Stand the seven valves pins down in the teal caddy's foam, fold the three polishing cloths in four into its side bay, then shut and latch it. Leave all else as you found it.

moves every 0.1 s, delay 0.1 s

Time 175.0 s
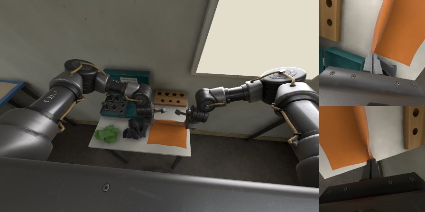C555 R542668334495596529510472595002e599570319 L488668340510596527495528404003e427573334 E505555

R497505479510501502500 L497505479510499497500
R498506479511501502500 L497507479510499496500
R497508479511501502500 L497508480510499496500
R497508481510501502500e493521494 L497509481509499497500
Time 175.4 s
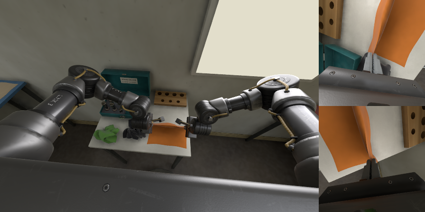C555 R541669326492591542512460591002e600576317 L487669332514591540498541409003e427579332 E505555

R497509483508501501500 L498509482508499497500
R498509484507501501500 L499509484506499497500
R498510486505501501500 L498510487505499498500e508516494
R498511489504501501500 L498510489504499499500
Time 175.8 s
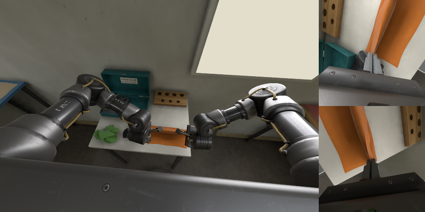C555 R540673319491585552514450585002e597584315 L486673324518585550501550414003e430587329 E505555

R498512490503500501500 L499512490503500500500
R499512490503500501500 L499512491503500499500
R498511491503500501500 L499512492
R498510493 L498511492502499499500
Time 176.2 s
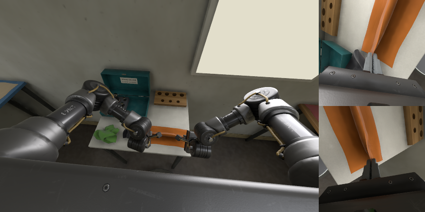C555 R539677315490582556516446582002e595587314 L486677321518582554502554416003e432593327 E505555

R499509495502500500500 L498509494
R500507496 L499507495501500500500
L500503498
R501502499
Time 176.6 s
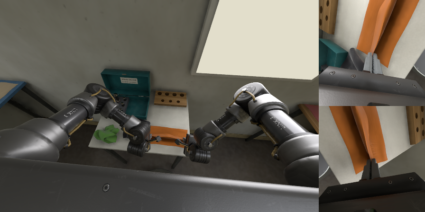C555 R539681312490581558516444581002e587585318 L485681318519581556503556417003e433595326 E505555

hold
L500500500
hold
hold
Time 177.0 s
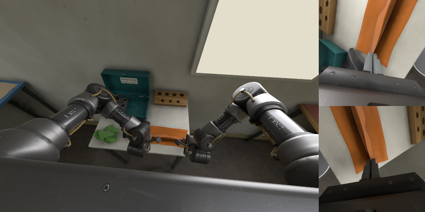C555 R539681312490581558516444581002e586585318 L485681318519581556503556417003e434595326 E505555

hold
hold
hold
hold
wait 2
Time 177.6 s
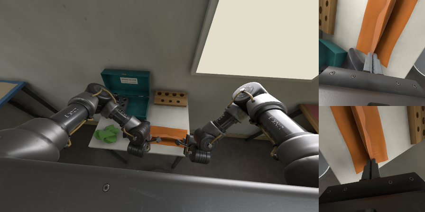C555 R539681312490581558516444581002e586585318 L485681318519581556503556417003e434595326 E505555

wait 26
R500499499500501500510 L500500500500500499505
R500499499500501500506
R500500499500500500508 L500500499500500500509
R500500499
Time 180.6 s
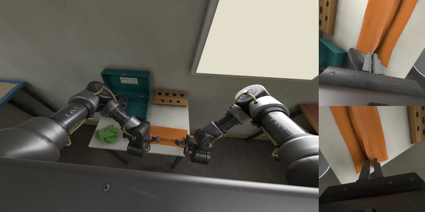C555 R539681312491581558517444581012e589587316 L485681318519581556503556417011e435593327 E505555

R499499499500500500512 L499500499500500500506
R499499498 L499499499
R500499497 L500498497
R501498496 L500498495
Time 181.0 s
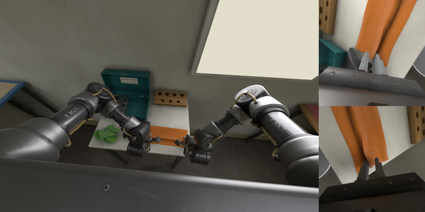C555 R539681312491581558517444581019e589587316 L485681317519581556503556417018e434594326 E505555

R500497493 L501497492
R499495491 L499496490
R500495488500500500503 L499494487500500500503
R501493488 L498493487
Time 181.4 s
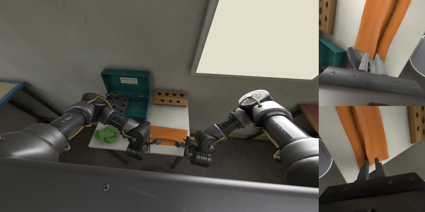C555 R539680309491581558517444581019e593591313 L485680314519581555503556417018e428603320 E505555

R501493487 L495494488
R500493488 L494494490
R500495490501500500500 L496494491e482517471
R500496492 L498495493e486510480
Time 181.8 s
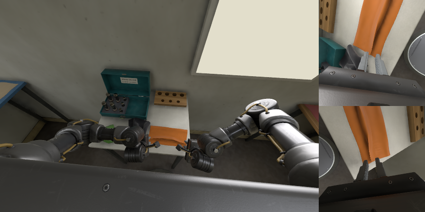C555 R540677304491581558517444581022e600596308 L484677310519581555503556417021e414622300 E505555

R500497495 L499496495e491505488
R500498497 Le496502495
hold
hold
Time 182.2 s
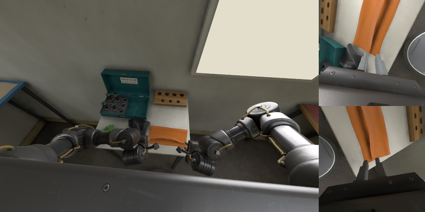C555 R540676302491581558517443581022e602598306 L483676308519581555503556417021e410625294 E505555

hold
R496501500496500500500 L502500501497500501500e495507486
R495501503493499499500e542532448 L503501504494500502500e490515470
R491500503493498500500e543547426 L504500504494500502500e491520460
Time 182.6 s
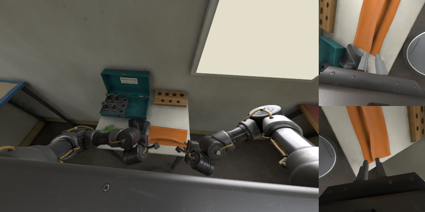C555 R539677302491582556517446583022e604600303 L484676308518582554503554416021e409626292 E505555

R494498503495499501500e528550420 L504499504495501502500e497520458
R501497505496499500500e515546420 L501499503496501501500
R497495509497498500500e497546420 L501498505497501501500
R495495510498498499500e478547416 L502498505497501501500
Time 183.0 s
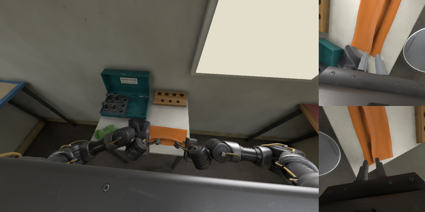C555 R537677304490587549515453587022e617619272 L484677310517587547501548412021e407634276 E505555

R503498507497500498500e462545412 L501499504496500502500e524522445
R507498507495501498500e439541414 L500499505495500502500
R509500505493501498500e419533423 L500499506494500503500
R506501505492501497500 L500501506492500503500e561511451
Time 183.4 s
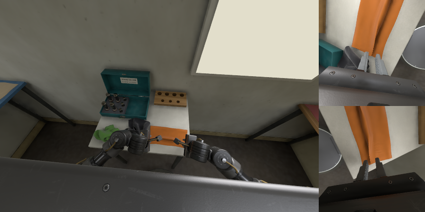C555 R537677307491590544513458590022e602638237 L485677313515590541499542409021e417642256 E505555

R506503506490500497500 L499502507491500504500e565505464
R504501510487499497500 L501501511488501505500e571498481
R501502508486499498500 L504500511488501505500e559496496
L504499506492501503500e523498504
